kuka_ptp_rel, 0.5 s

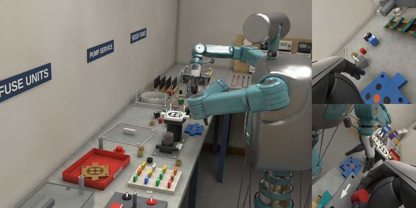R joints 103 75 -90 96 126 -79 -72, 446 -350 154, -1 0 -100, 1 100 0, 19, tips 15 30 124, 23 64 125, 6 64 125. L joints 79 -14 -92 93 32 -103 99, 407 -151 48, 1 0 -100, -100 1 -1, 96, tips 15 11 123, 24 -104 125, 6 -105 125. Torso joints 239. Base. Camera 184 1537 699, 23 -92 -32, -97 -26 4

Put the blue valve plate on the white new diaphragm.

R: GRIP(4.0)
L: PTP_REL {A1 -2.95, A2 0.16, A3 -2.90, A4 -2.46, A5 -2.80, A6 3.19, A7 0.63}
L: GRIP(65.8)
L: SET_thumb({thumb_x 0.2, thumb_y -13.2, thumb_z 0.7})
L: SET_index({index_x -0.2, index_y 11.1, index_z 1.1})
L: SET_middle({middle_x -0.1, middle_y 11.0, middle_z 0.0})
